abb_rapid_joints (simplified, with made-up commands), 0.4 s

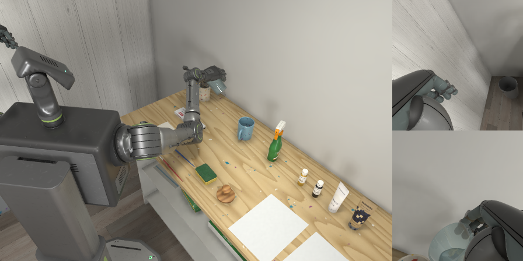R joints 46 20 70 -21 -65 58, 910 -431 1033, 48 -14 -87, 59 -68 43, 69, tips 18 11 148, 24 97 149, 4 99 149, -14 97 144, -33 95 130. L joints 23 135 124 119 -55 37, 445 407 1391, 0 0 -100, -100 0 0, 114, tips 18 13 147, 25 -124 148, 5 -124 149, -15 -125 145, -33 -123 122. Torso joints 789. Camera -589 -519 2015, 73 9 -68, 13 -99 1
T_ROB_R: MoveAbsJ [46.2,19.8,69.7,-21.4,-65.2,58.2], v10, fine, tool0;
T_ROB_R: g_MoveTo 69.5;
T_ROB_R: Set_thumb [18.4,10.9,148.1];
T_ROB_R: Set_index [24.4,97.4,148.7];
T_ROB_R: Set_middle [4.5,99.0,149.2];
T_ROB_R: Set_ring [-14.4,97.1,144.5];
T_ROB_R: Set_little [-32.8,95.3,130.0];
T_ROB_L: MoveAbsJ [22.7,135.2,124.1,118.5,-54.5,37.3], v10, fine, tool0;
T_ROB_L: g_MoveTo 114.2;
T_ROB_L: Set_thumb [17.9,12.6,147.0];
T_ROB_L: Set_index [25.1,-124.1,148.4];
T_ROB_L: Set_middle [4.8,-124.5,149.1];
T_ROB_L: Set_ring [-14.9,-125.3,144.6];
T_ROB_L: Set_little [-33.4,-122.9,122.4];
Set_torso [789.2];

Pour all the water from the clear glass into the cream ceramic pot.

T_ROB_R: MoveAbsJ [48.4,16.4,66.1,-31.5,-65.8,51.6], v150, fine, tool0;
T_ROB_R: g_MoveTo 54.5;
T_ROB_R: Set_thumb [19.3,39.8,144.1];
T_ROB_R: Set_index [25.0,83.3,147.9];
T_ROB_R: Set_middle [4.9,90.4,147.9];
T_ROB_R: Set_ring [-14.0,93.1,144.0];
T_ROB_R: Set_little [-32.7,95.7,130.1];
T_ROB_L: MoveAbsJ [22.9,135.0,124.1,118.4,-54.7,37.4], v10, fine, tool0;
